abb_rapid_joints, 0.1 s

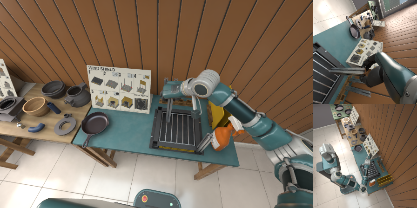R joints 52 37 -55 112 64 -64 -39, 525 8 1090, 45 1 -89, -3 100 0, 18, tips 15 30 124, 23 63 125, 6 63 125, -10 42 56, -22 42 51. Torso joints 846. Base. Camera 128 9 1560, 60 10 -79, 17 -99 0
MoveAbsJ [51.7,36.9,-55.4,111.8,63.8,-63.9,-39.1], vmax, fine, tool0;
g_MoveTo 17.7;
Set_thumb [14.7,29.9,123.7];
Set_index [23.4,62.7,125.0];
Set_middle [6.1,62.5,125.1];
Set_ring [-10.0,42.1,56.2];
Set_little [-21.7,41.6,51.3];
Set_torso [846.0];
Set_base [0.0,0.0,0.0];

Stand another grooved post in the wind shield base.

MoveAbsJ [49.3,36.7,-57.1,121.4,57.2,-66.6,-29.6], vmax, fine, tool0;
g_MoveTo 2.8;
Set_thumb [17.7,56.2,113.4];
Set_index [21.5,48.7,120.1];
Set_middle [5.0,48.6,119.1];
Set_ring [-10.5,41.6,56.7];
Set_little [-21.2,41.1,51.6];
